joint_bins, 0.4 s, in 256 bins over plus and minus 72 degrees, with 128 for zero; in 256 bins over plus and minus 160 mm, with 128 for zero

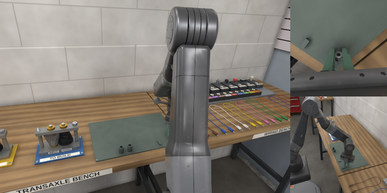R joints 18 35 94 0 52 -63, 476 -200 18, 0 1 -100, 71 -70 0, 16. Torso joints 429. Base. Camera -138 215 564, 82 -36 -45, -38 -92 6

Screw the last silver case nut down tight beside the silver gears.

116 121 129 128 134 117 0 128 128 128 128
